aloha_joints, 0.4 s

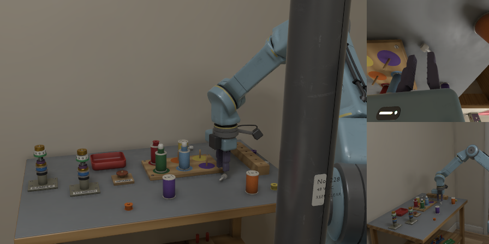R joints 21 53 34 91 -53 56 -88, 630 -7 842, 0 -1 -100, -98 -19 0, 21. Torso joints 495. Base. Camera -416 413 1297, 92 -27 -28, -28 -96 0
[0.371, 0.917, 0.592, 1.585, -0.917, 0.985, -1.535, 0.30, 0.495, 0.000, 0.000, 0.000]

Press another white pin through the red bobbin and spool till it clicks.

[0.495, 1.022, 0.750, 1.471, -0.893, 1.172, -2.128, 0.30, 0.495, 0.000, 0.000, 0.000]
